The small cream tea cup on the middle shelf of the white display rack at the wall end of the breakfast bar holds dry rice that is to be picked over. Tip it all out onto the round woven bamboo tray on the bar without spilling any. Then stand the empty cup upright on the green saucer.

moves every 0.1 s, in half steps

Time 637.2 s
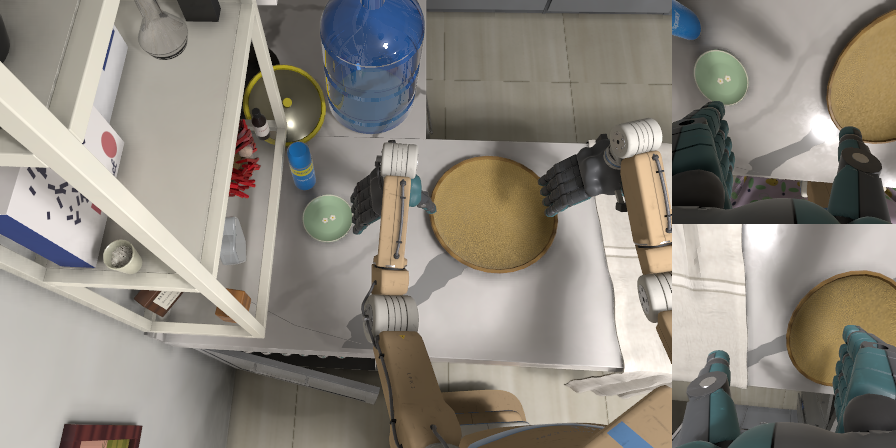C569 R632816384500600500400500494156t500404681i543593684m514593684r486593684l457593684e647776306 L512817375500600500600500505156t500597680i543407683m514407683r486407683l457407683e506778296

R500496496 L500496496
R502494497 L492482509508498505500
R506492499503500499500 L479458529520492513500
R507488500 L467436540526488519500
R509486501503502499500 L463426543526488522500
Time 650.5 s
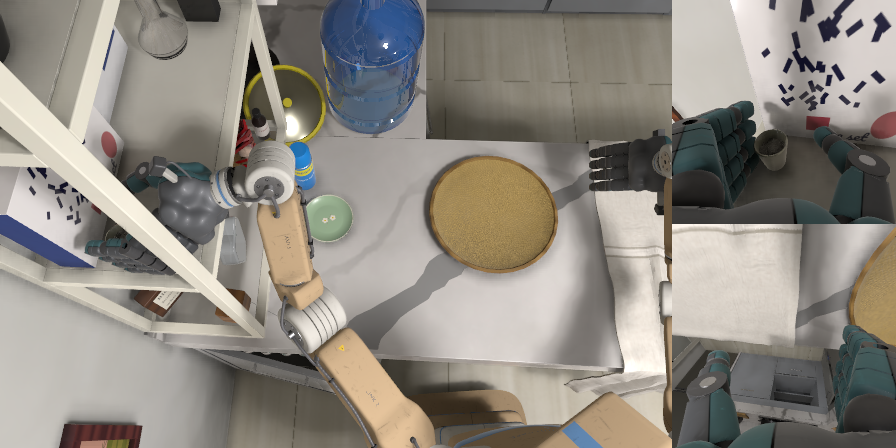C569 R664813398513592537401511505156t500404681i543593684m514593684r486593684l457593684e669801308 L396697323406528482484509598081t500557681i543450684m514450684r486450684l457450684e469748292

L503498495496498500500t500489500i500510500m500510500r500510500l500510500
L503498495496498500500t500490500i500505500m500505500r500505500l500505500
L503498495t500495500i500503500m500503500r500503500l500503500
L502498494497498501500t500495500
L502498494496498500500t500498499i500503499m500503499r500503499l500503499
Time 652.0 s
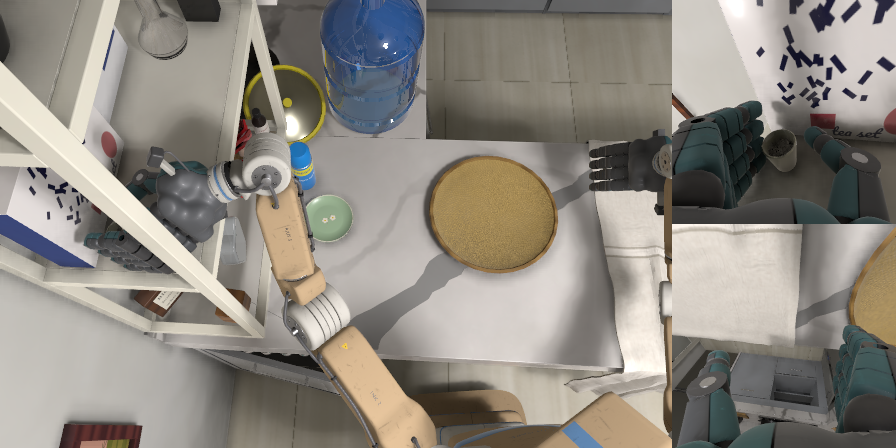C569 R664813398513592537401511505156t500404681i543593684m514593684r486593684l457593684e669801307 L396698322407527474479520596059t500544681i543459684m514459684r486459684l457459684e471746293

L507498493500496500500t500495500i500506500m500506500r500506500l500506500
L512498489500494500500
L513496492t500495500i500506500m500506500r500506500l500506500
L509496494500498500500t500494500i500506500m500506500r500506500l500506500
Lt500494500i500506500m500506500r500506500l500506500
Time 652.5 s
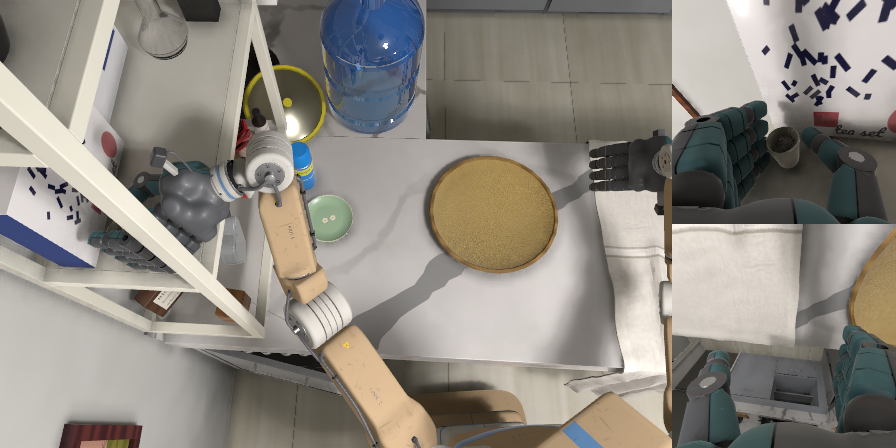C569 R664813398513592537401511505156t500404681i543593684m514593684r486593684l457593684e669801308 L397698321408527471477521595045t500538681i543467684m514467684r486467684l457467684e471746293

Lt500494500i500506500m500506500r500506500l500506500
Lt500494500i500506500m500506500r500506500l500506500
Lt500499500i500506500m500506500r500500499l500506500
Li500506499m500506499l500506499
Lt500499499i500507499m500507499l500507499
L505496496
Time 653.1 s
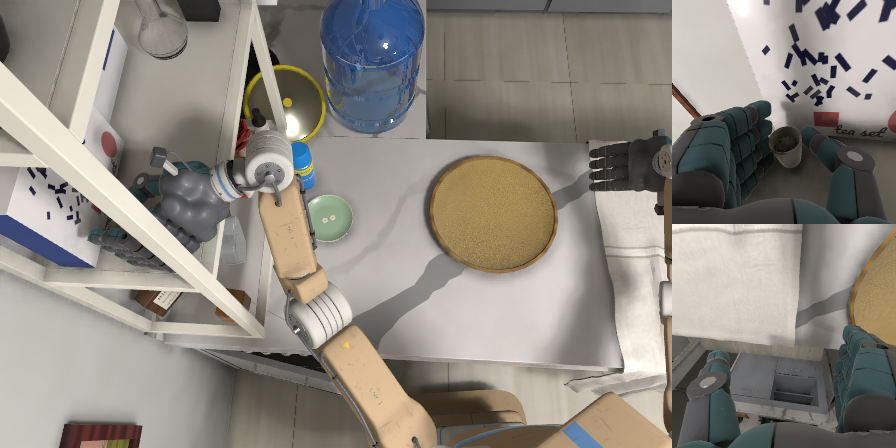C569 R664813398513592537401511505156t500404681i543593684m514593684r486593684l457593684e669801308 L397698321408527471477521595040t500538681i543472684m514473684r486472684l457473684e471746293

L507488504502506501500
L510478514502512504500t500498499i500506500m500506500r500497500l500506500
L523474524501514503500
L539476532500518500500t500498500i500506500m500506500l500506500
L555478540500520500500t500499499i500507499m500507499l500507499
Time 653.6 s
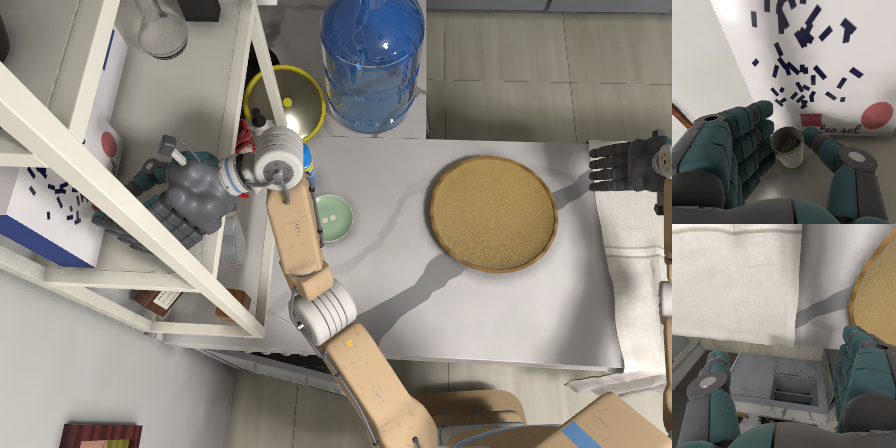C569 R664813398513592537401512505156t500404681i543593684m514593684r486593684l457593684e669801307 L401694327405527481486520597039t500540681i543475684m514475684r486475684l457475684e475744295

L566480545502522501500
L574486551503524499500i500507499m500507499l500507499
L579490551501524498500t500499499
L586494551500524500500
L592498553500526500500t500499500i500506500m500506500l500506500
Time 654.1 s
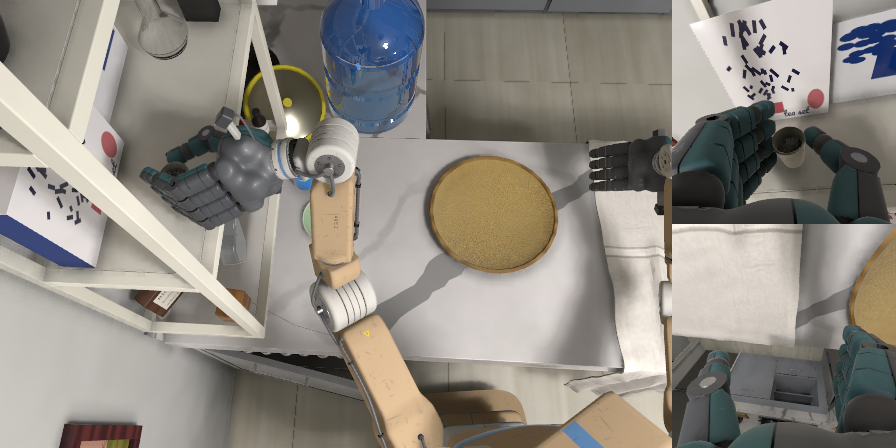C569 R664813398513592537401512505156t500404681i543593684m514593684r486593684l457593684e669801308 L421691342404527502508519598040t500543680i543477684m514477684r486477684l457477684e484745301

L593504551500528500500t500499500
L594510549500528500500i500502499m500502499r500502499l500502499
L592518550500528500500t500493499i500503499m500503499r500503499l500503499
L590526549500526500500t500489498i500505498m500505498r500504498l500505498
L588534548500526500500t500487497r500504498
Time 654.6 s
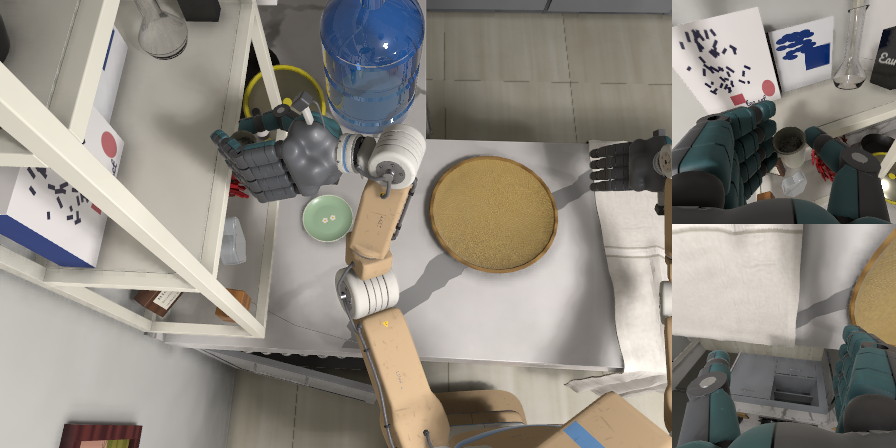C569 R664813398513592537401511505156t500404681i543593684m514593684r486593684l457593684e669801307 L446695357407526527532520593039t500543680i543478684m514478684r486478684l457478684e495752307

L585540545500528500500i500505498m500505498r500505498l500505498
L583548544500528500500
L581552540500528500500
L580556538500528500500
L580558535500530500500
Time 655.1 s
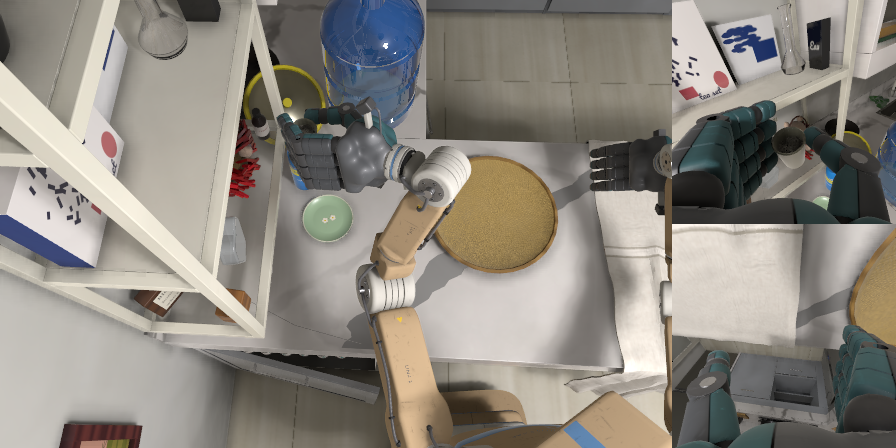C569 R665813398513592537401511505156t500404681i543593684m514593684r486593684l457593684e669801307 L467707368416526547553520583037t500542680i543478684m514478684r486478684l457478684e504766310

L579560532498530499500
L577562528498530499500
L576564526498530499500
L576568526500532500500
L576568523500532500500
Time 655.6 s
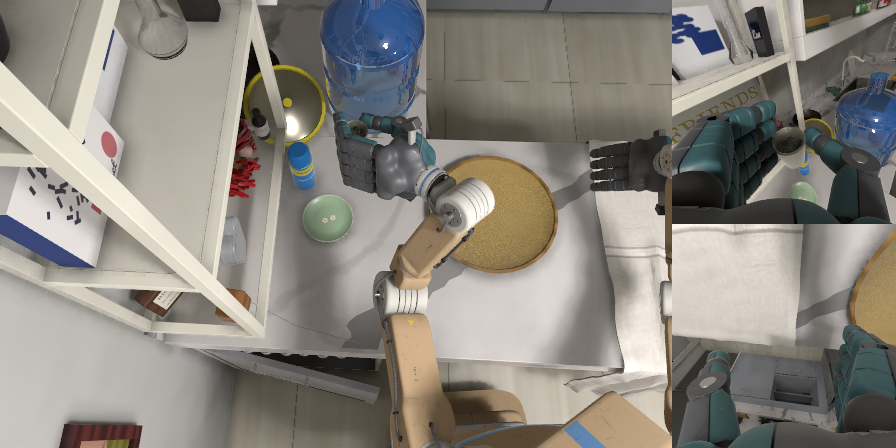C569 R665813398512592537401511505156t500404681i543593684m514593684r486593684l457593684e669801307 L492727378434526571575521563037t500542680i543478684m514478684r486478684l457478684e512785310

L575568520498532499500
L576568518498534499500
L576570516500534500500
L577570514501534498500
L575570513499534497500
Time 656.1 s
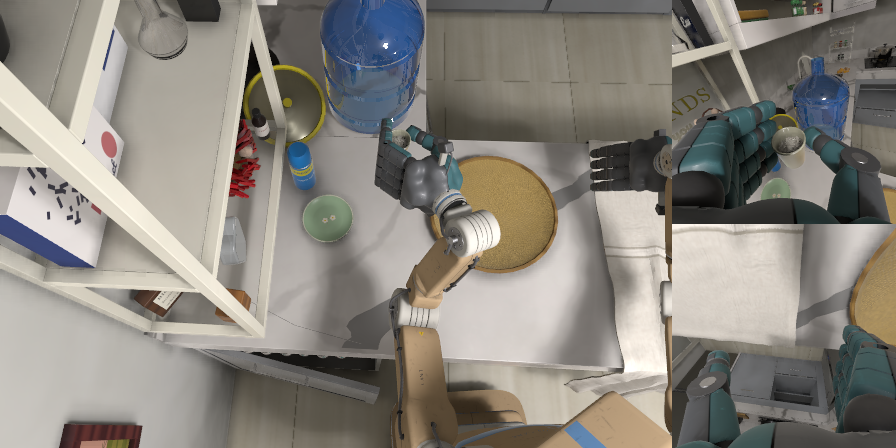C569 R665813398512592537401511505156t500404681i543593684m514593684r486593684l457593684e669801307 L511744384456526586589521540037t500542680i543478684m514478684r486478684l457478684e521805305

L574570510498534499500
L574572510497534501500
L576572508497532501500
L574572507496532500500
L571570505494532498500
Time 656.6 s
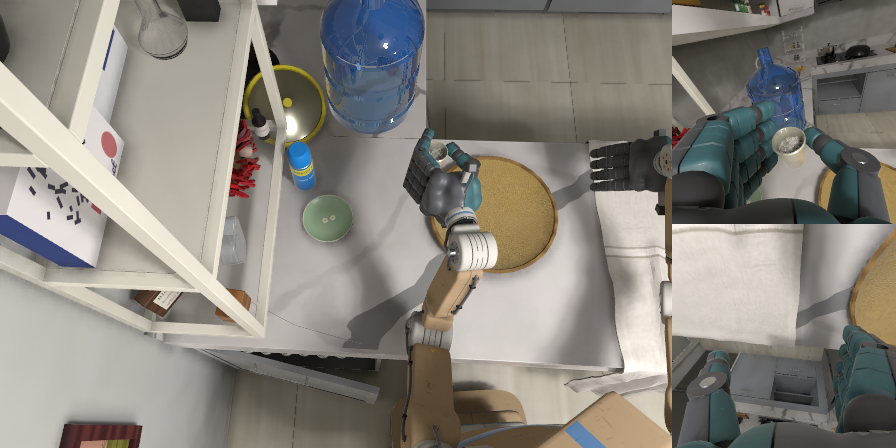C569 R665813398512592537401511505156t500404681i543593684m514593684r486593684l457593684e669801308 L535766387486528595597521508037t500542680i543478684m514478684r486478684l457478684e531822294

L567568503493530500500
L563566502491528503500
L558562502491526506500
L551556502491522506500
L542546501494520506500
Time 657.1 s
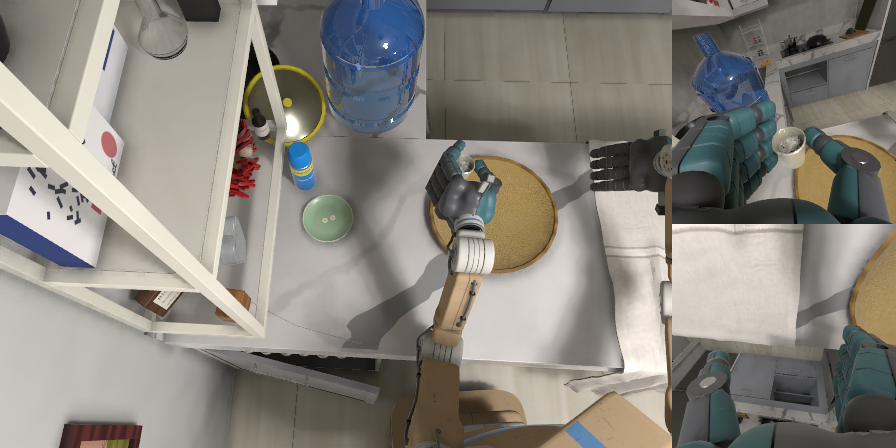C569 R665813398512592537401511505156t500404681i543593684m514593684r486593684l457593684e669801308 L552784389508535593596524483037t500542680i543478684m514478684r486478684l457478684e538831285

L523524498
L505508496499504502500
hold
L498496496498502499500
hold
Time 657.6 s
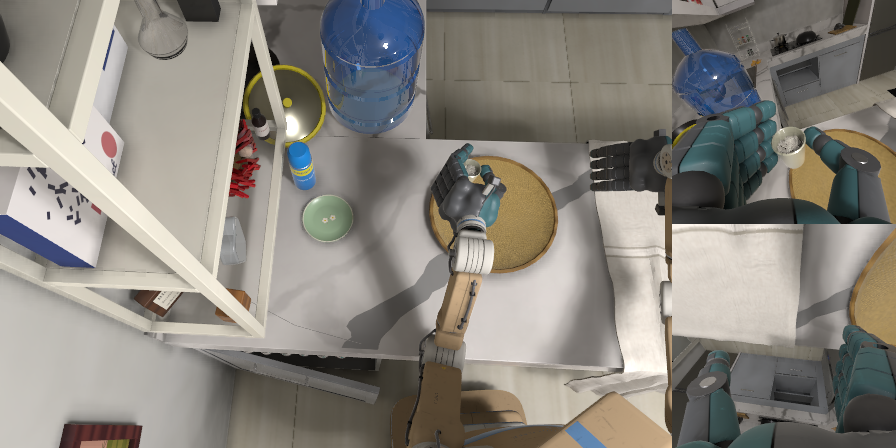C569 R665813398512592537401511505156t500404681i543593684m514593684r486593684l457593684e669801308 L556788389512537592594525477037t500542680i543478684m514478684r486478684l457478684e539832284

L497496498
hold
hold
hold
L507514500489498498500
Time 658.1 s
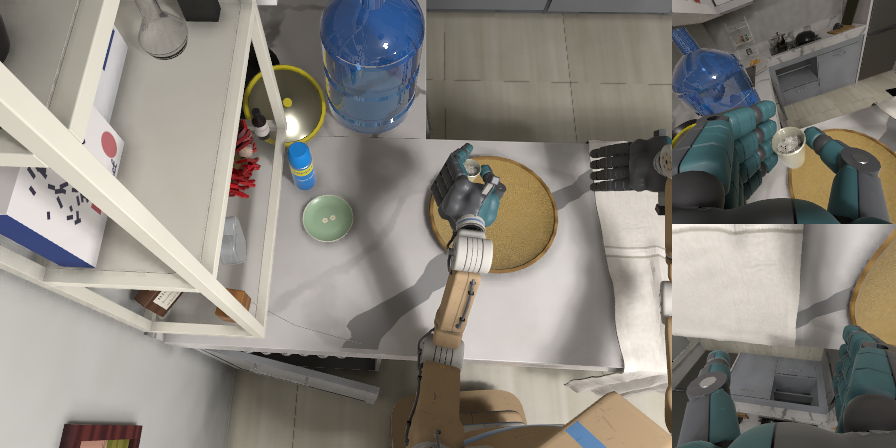C569 R665813398512592537401511505156t500404681i543593684m514593684r486593684l457593684e669801308 L556788389513537592594525477037t500542680i543478684m514478684r486478684l457478684e538832284

L517534506478496493500
L524544511472496492500
L523546508471496493500
L524544504471496493500
L527544503469494492500
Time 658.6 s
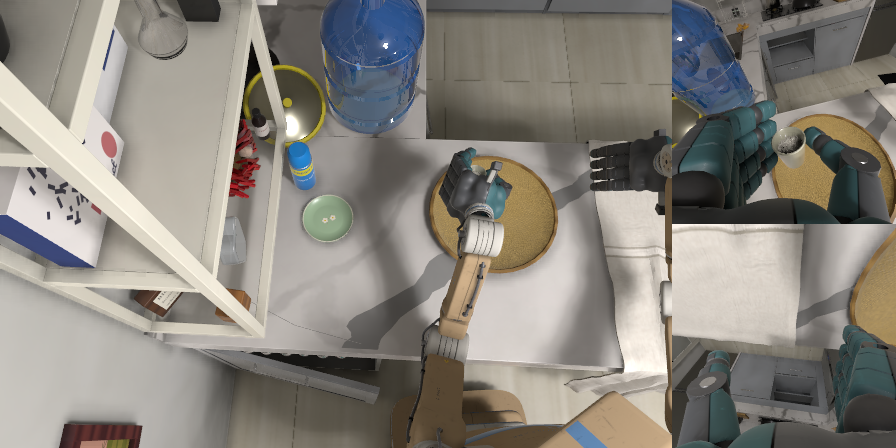C569 R665813398512592537401511505156t500404681i543593684m514593684r486593684l457593684e669801308 L562800392512557581596513476037t500542680i543478684m514478684r486478684l457478684e540827288

L528546501468494491500
L529546500469494492500
L527546499468492494500
L528546497468492494500
L528546494468490494500
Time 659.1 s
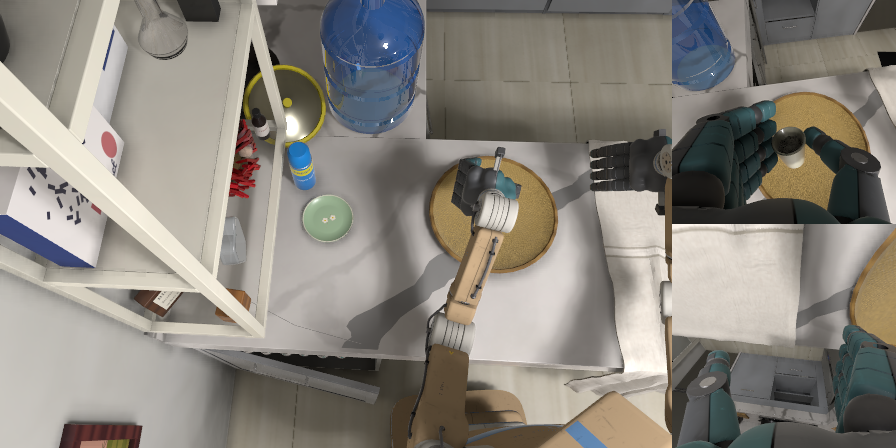C569 R665813398513592537401511505156t500404681i543593684m514593684r486593684l457593684e669802308 L569813392512576564598501480037t500542680i543478684m514478684r486478684l457478684e542819294

L526546493470488495500
L527544491471488493500
L526544489471488493500
L522544488473486494500
L520542487474484495500
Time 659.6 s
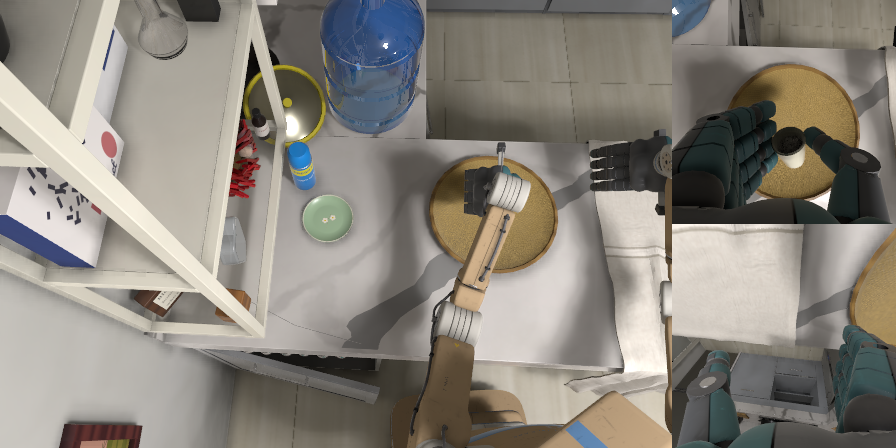C569 R665813398513592537401511505156t500404681i543593684m514593684r486593684l457593684e669802308 L578828390510592539599492494037t500542680i543478684m514478684r486478684l457478684e545811298

L519538486474480495500
L517536485474478495500
L515534484477478495500
L513532484480476494500
L511526483480474494500
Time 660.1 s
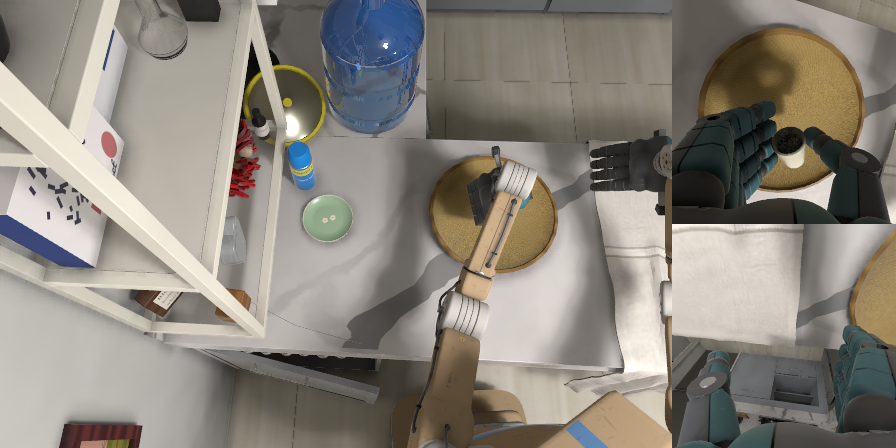C569 R665813398513592537401511505156t500404681i543593684m514593684r486593684l457593684e669802308 L583839387508598519598489517037t500542680i543478684m514478684r486478684l457478684e547802302

L506522483479472491500
L505518482479472489500
L502516482480472487500
L504508483481472485500
L502504482480474483500
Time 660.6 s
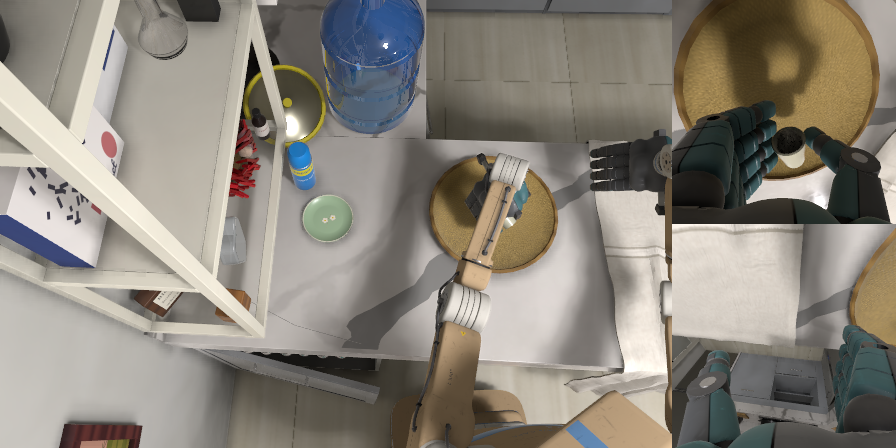C569 R665813398512592537401511505156t500404681i543593684m514593684r486593684l457593684e669802308 L585846384515599502588486545037t500542680i543478684m514478684r486478684l457478684e546795305

L501498484481474481500
L500500486481476478500
L499498487482476476500
L498496489482476476500
L497496491485478476500
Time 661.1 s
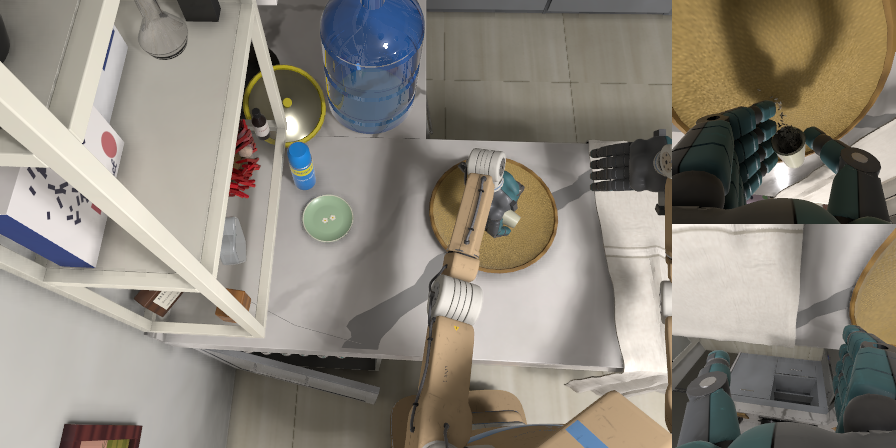C569 R665813398512592537401511505156t500404681i543593684m514593684r486593684l457593684e669802307 L587846382534593490571481567037t500542680i543478684m514478684r486478684l457478684e540789308

L497492491486478474500
L495496490487478472500
L497496491489480474500
L495498490490482475500
L496496488492484476500
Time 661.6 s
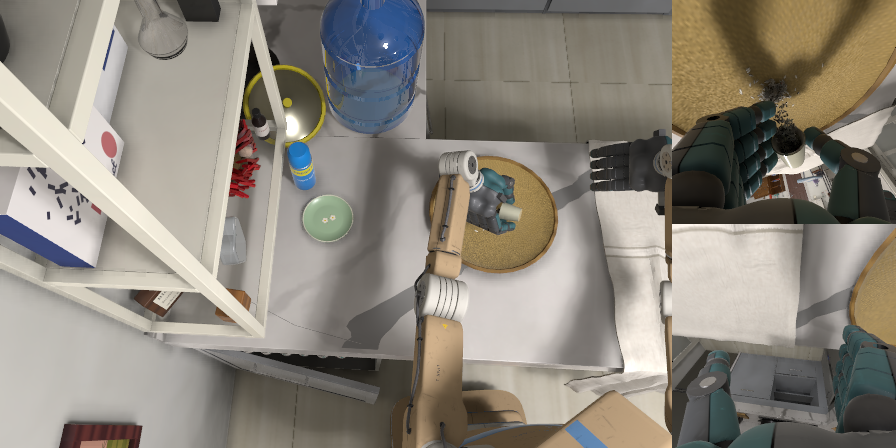C569 R665813398512592537401511505156t500404681i543593684m514593684r486593684l457593684e669802307 L587846384557581488552475582037t500542680i543478684m514478684r486478684l457478684e533791309

L495498490491486477500
L498496492492488478500
L497494491494488480500
L496496488495490482500
L496496488496494488500
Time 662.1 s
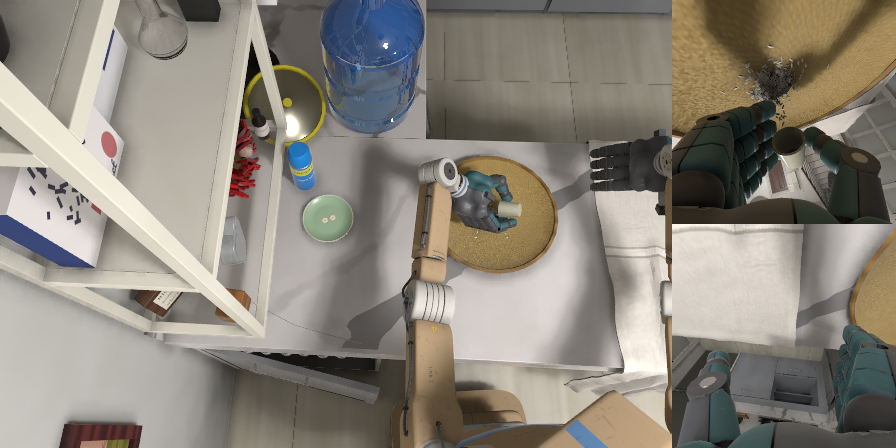C569 R665813398512592537401511505156t500404681i543593684m514593684r486593684l457593684e669802307 L587846385573568491537473589037t500542680i543478684m514478684r486478684l457478684e527796308

hold
hold
hold
hold
hold
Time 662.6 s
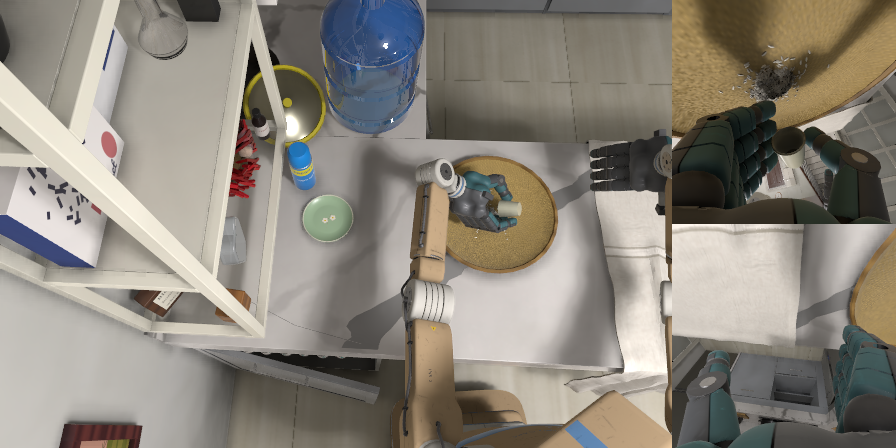C569 R665813398512592537401511505156t500404681i543593684m514593684r486593684l457593684e669802307 L587847385574566491535473590037t500542680i543478684m514478684r486478684l457478684e527796308

hold
hold
hold
L495492485502500501500
L484492487506502506500
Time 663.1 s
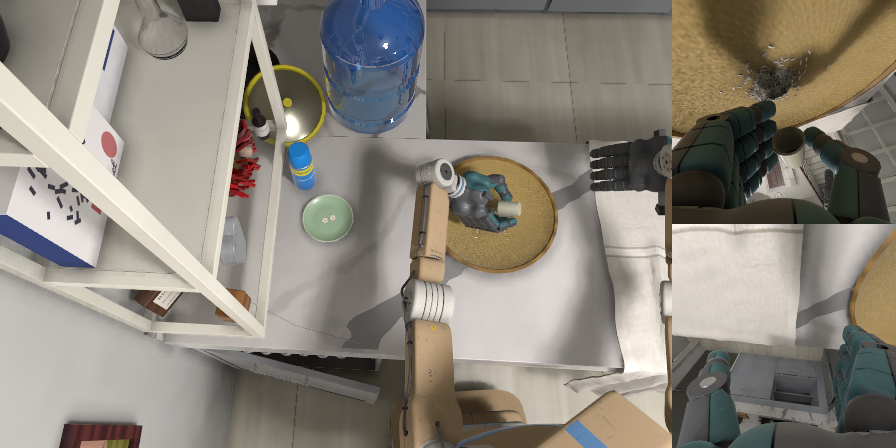C569 R665813398512592537401511505156t500404681i543593684m514593684r486593684l457593684e669802307 L587846385574567491536473590037t500542680i543478684m514478684r486478684l457478684e527796308

L472492492508502513500
L467492495512504515500
L465492499512504518500
L450492503514504523500
L434488510517504530500
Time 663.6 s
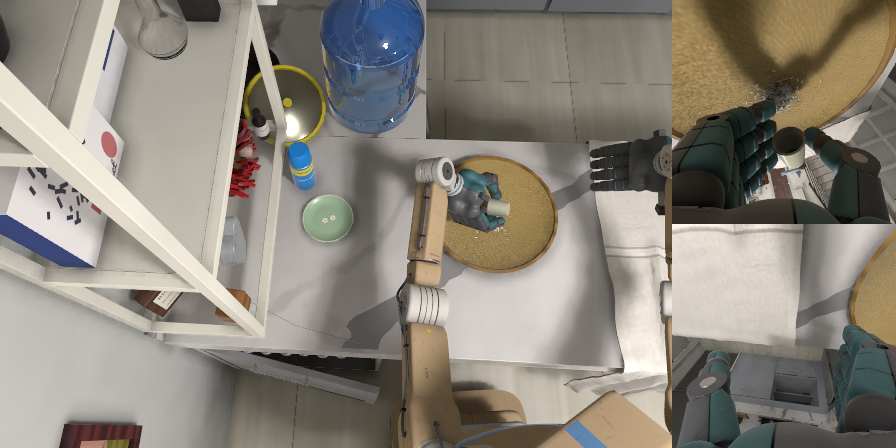C569 R665813398512592537401511505156t500404681i543593684m514593684r486593684l457593684e669802307 L580846387564576495542470586037t500542680i543478684m514478684r486478684l457478684e525800306

L423488512516502534500
L420488513516500534500
L417490511515498536500
L414488511515496536500
L413486513515496536500
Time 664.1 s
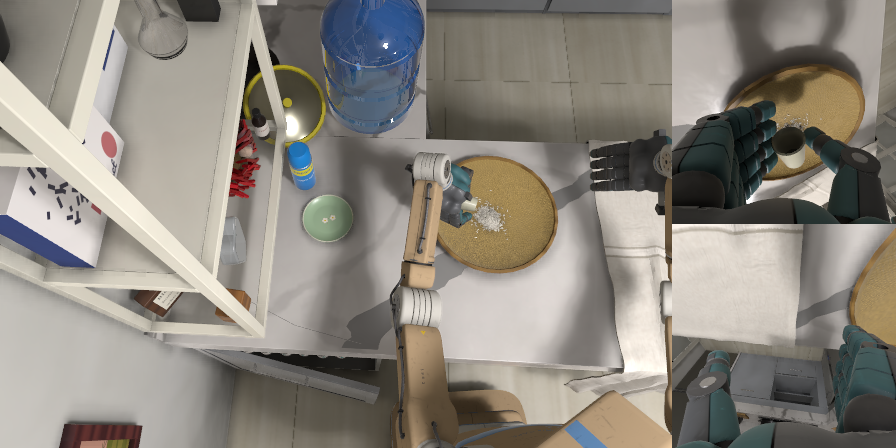C569 R665813398512592537401511505156t500404681i543593684m514593684r486593684l457593684e669801307 L556844392534594509552473581037t500542680i543478684m514478684r486478684l457478684e521802306

L411486512515496536500
L411488509515496536500
L409488508515494536500
L409486505514494538500
L410488503512494536500
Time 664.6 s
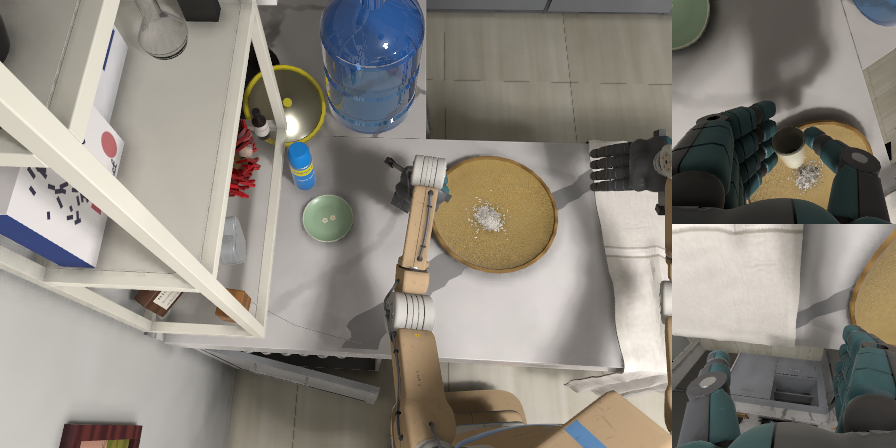C569 R665813398512592537401511505156t500404681i543593684m514593684r486593684l457593684e669801307 L532841396501597523556480580037t500542680i543478684m514478684r486478684l457478684e518806304

L412488500512494536500
L411488497514492538500
L412488496514492538500
L413490494512492536500
L416492491511492538500
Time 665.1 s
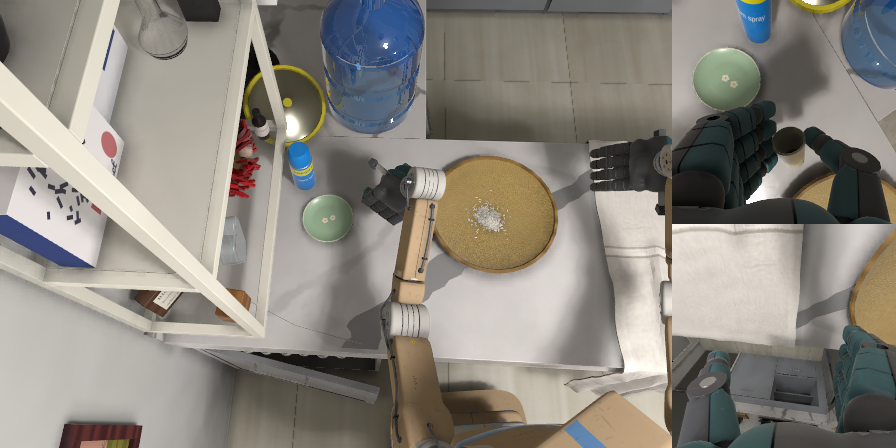C569 R665813398512592537401511505156t500404681i543593684m514593684r486593684l457593684e669801307 L508839396469589533556489582037t500542680i543478684m514478684r486478684l457478684e516814300

L419494488511492538500
L423498486511492538500
L424500484511494538500
L428506482509494537500
L432510480508494539500
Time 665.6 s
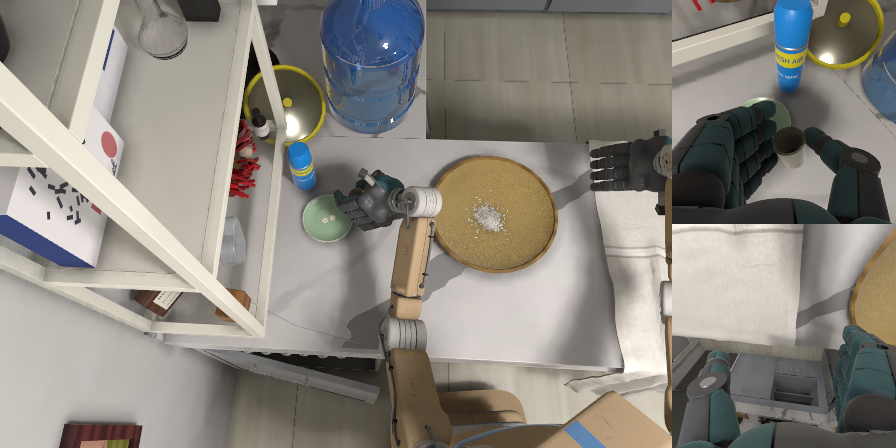C569 R665813398512592537401511505156t500404681i543593684m514593684r486593684l457593684e669801307 L487838393439570538553500585037t500542680i543478684m514478684r486478684l457478684e515825293

L438514479507496540500
L444518480506500539500
L451522480504502538500
L455524481502502537500
L464526482501504532500
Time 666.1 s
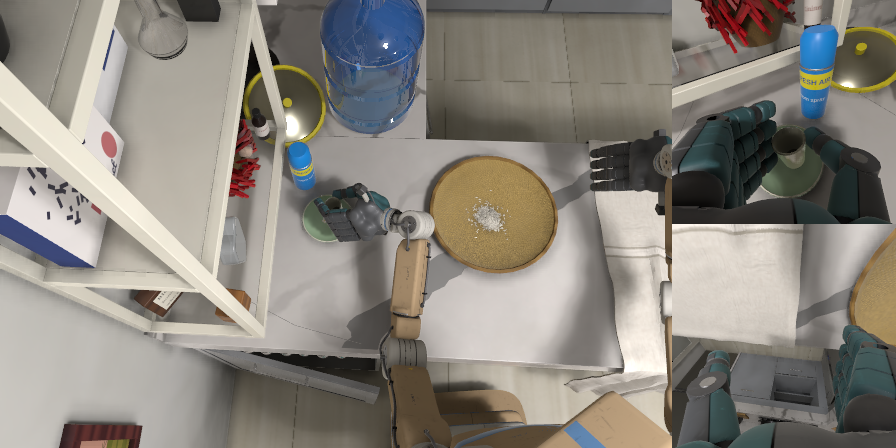C569 R665813398512592537401511505156t500404681i543593684m514593684r486593684l457593684e669801307 L472843389419543540550515586037t500542680i543478684m514478684r486478684l457478684e516836282

L475526486500506526500
L488516490500506514500
L496504495500502504500
hold
hold
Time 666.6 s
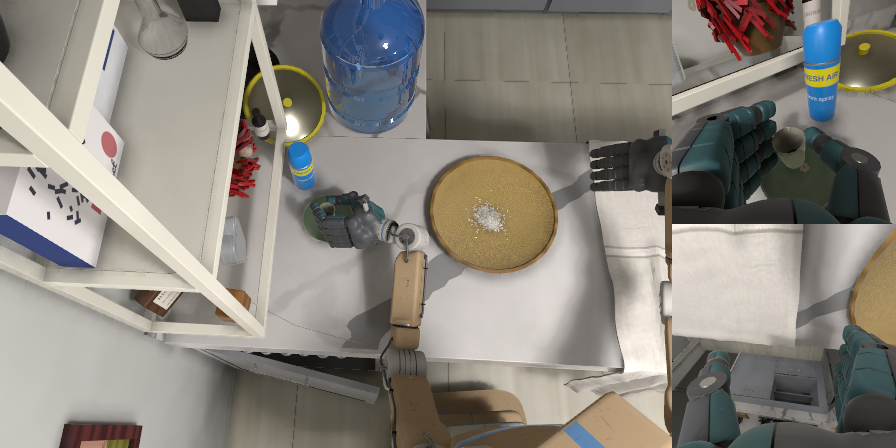C569 R665813398512592537401511505156t500404681i543593684m514593684r486593684l457593684e669801307 L468847387416533542550521584037t500542680i543478684m514478684r486478684l457478684e516840277

hold
hold
L496496495
L492496497
hold
hold
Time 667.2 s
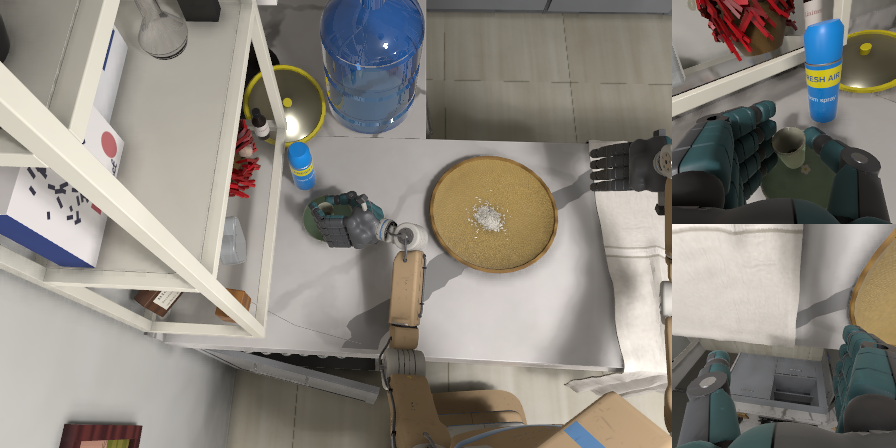C569 R665813398512592537401511505156t500404681i543593684m514593684r486593684l457593684e669801307 L467847387416533542550521584037t500542680i543478684m514478684r486478684l457478684e516840277

hold
L503504499
L504512500
L506518502
L503518502502500501500
L500518500
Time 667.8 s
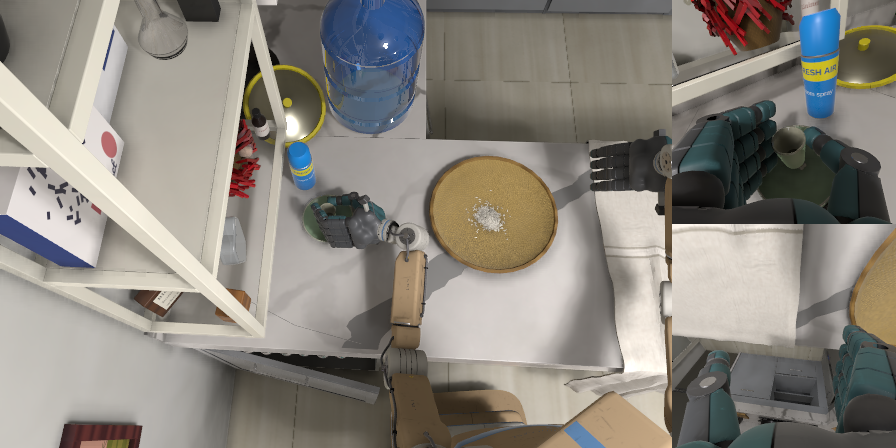C569 R665813398512592537401511505156t500404681i543593684m514593684r486593684l457593684e669801307 L469851388415533542550521584037t500542680i543478684m514478684r486478684l457478684e517840278

L499516497
L499512497
L499508497
L499506497
hold
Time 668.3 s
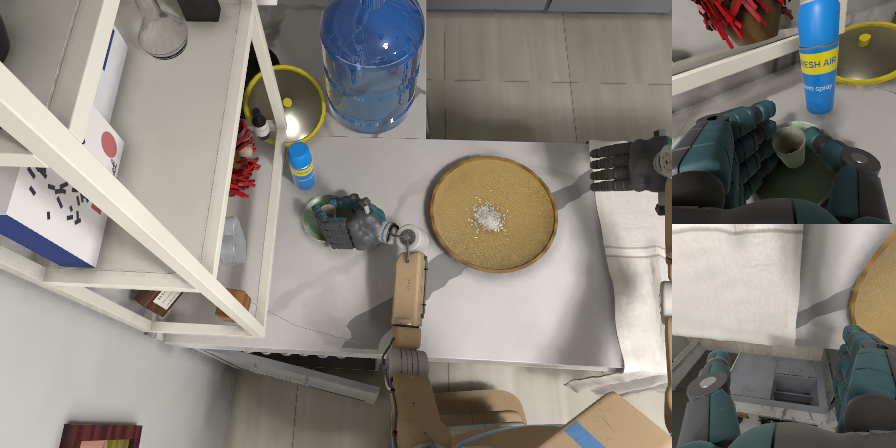C569 R665813398512592537401511505156t500404681i543593684m514593684r486593684l457593684e669801307 L469854388415532542550521584037t500541680i543478684m514478684r486478684l457478684e517840277

L498506496
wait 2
L498502496t500495499i500503499m500503499r500503499l500503499
L498500496t500501500i500501500m500501500r500501500l500501500
L498498496i500499500m500499500r500499500l500499500
L498496496t500501500i500498500m500498500r500498500l500498500
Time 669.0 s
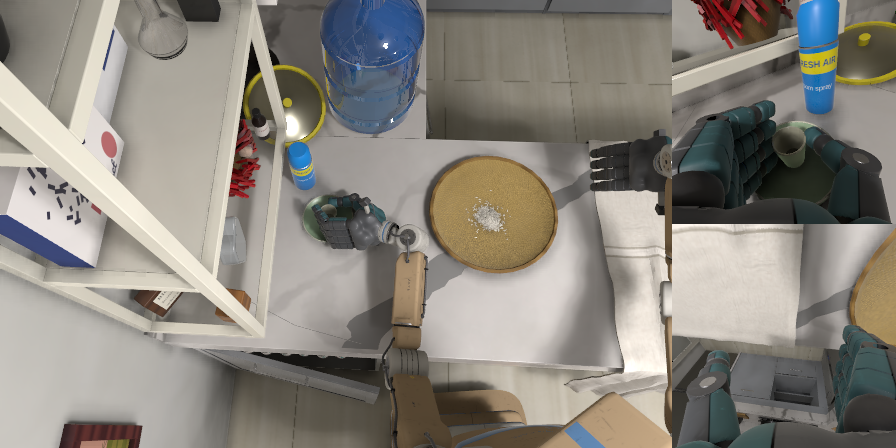C569 R665813398512592537401511505156t500404681i543593684m514593684r486593684l457593684e669801308 L469854389415532542550521584040t500543680i543478684m514478684r486477684l457478684e517840278

L498494496t500501500i500497500m500497500r500497500l500497500
L498492496t500503500i500497500m500497500r500497500l500497500
L498486496t500509501i500488500m500488500r500488500l500488500
L498480496t500515501i500481500m500481500r500480500l500481500
L498470496t500518500i500480500m500480500r500479500l500480500
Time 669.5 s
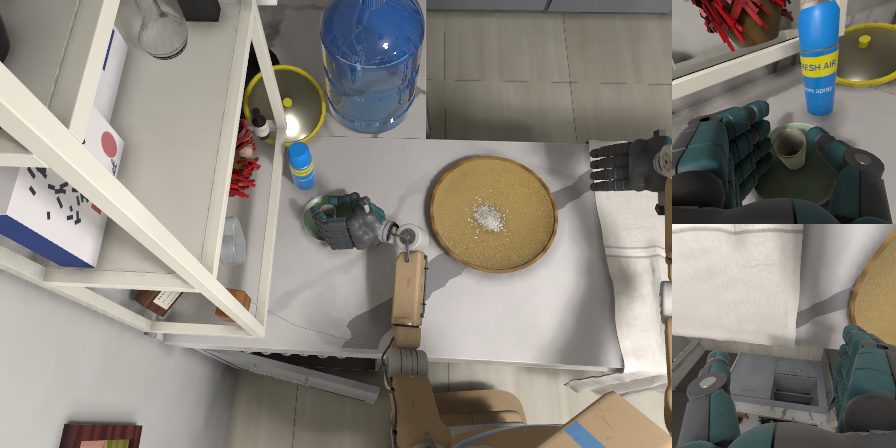C569 R665813398512592537401511505156t500404681i543593684m514593684r486593684l457593684e669801307 L469852388415532542550521584058t500550680i543466684m514466684r486466684l457466684e517840278

L499462497503500499500t500518500i500478500m500478500r500478500l500478500
L499450497t500512499
L499442497502500501500t500506499
L499434497t500501499i500496499m500496499r500496499l500496499
L499432497503498502500t500498500
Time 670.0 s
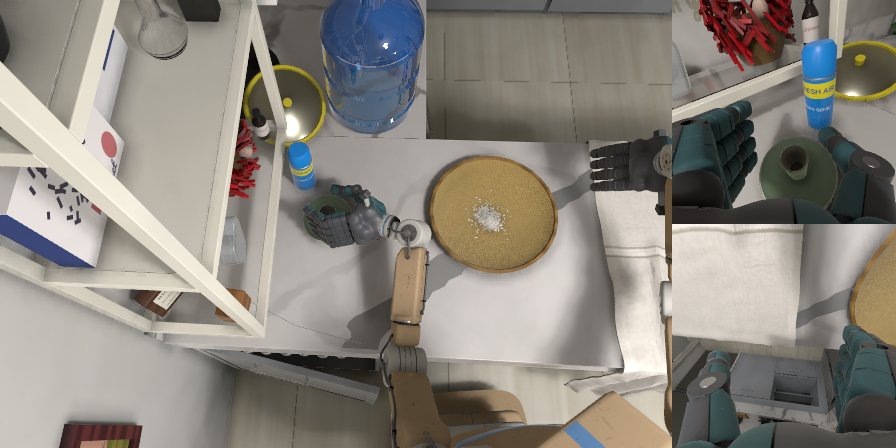C569 R665813398513592537401511505156t500404681i543593684m514593684r486593684l457593684e669801307 L469839388415532543550520584095t500565680i543444684m514444684r486444684l457444684e516838279

L498434499t500496501
L499442497502500501500t500495500
L499452494t500496500
L499462494
L498478496
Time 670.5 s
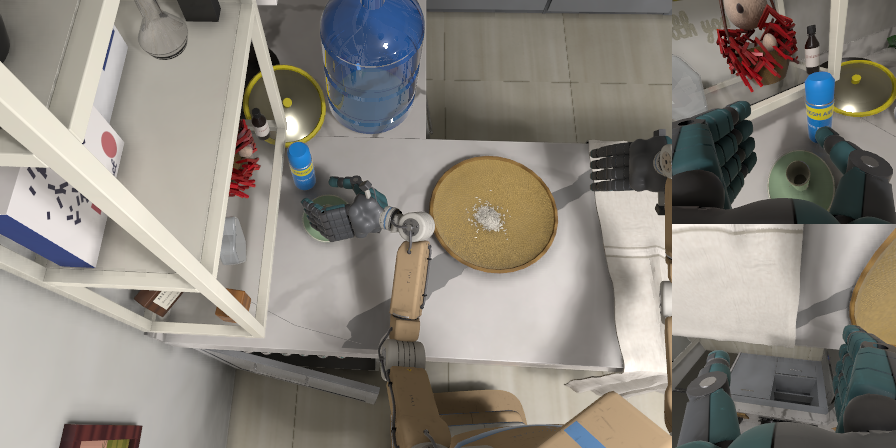C569 R665813398512592537401511505156t500404681i543593684m514593684r486593684l457593684e669801307 L469826388415530543550519585091t500560680i543444683m514444683r486444683l457444683e515836283

hold
hold
hold
hold
hold
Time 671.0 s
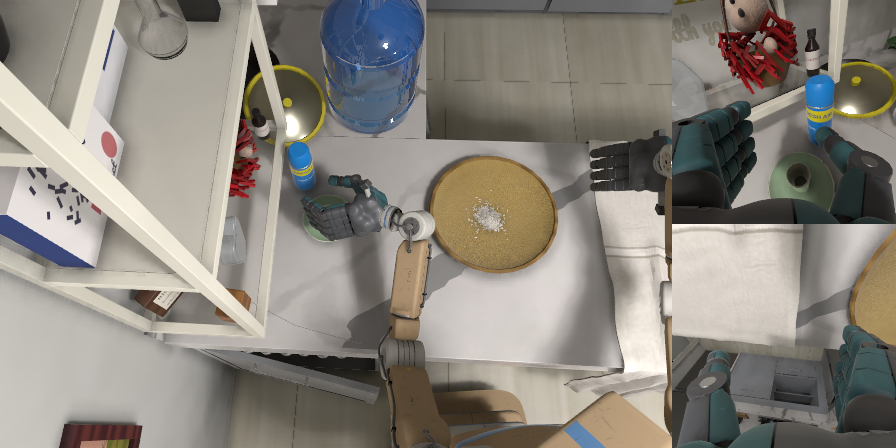C569 R665813398512592537401511505156t500404681i543593684m514593684r486593684l457593684e669801307 L469825388415530543550519585091t500560680i543444683m514444683r486444683l457444683e515835283

hold
hold
hold
hold
hold
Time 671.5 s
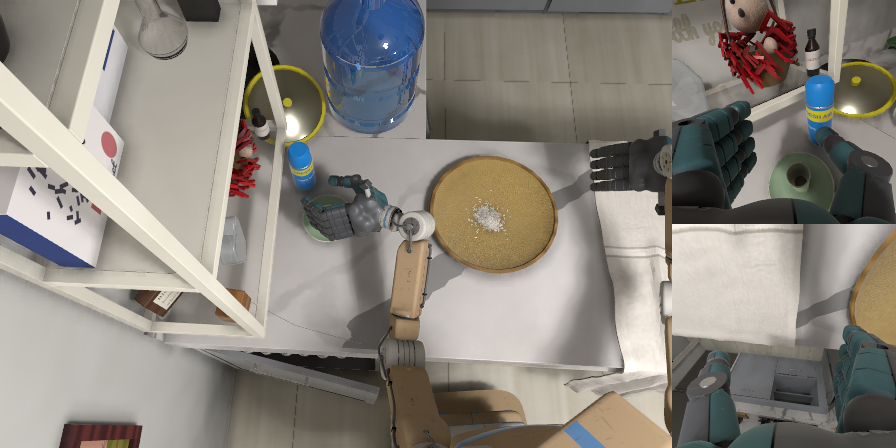C569 R665813398512592537401511505156t500404681i543593684m514593684r486593684l457593684e669801307 L469825388415530543550519585091t500560680i543444683m514444683r486444683l457444683e515835283

done
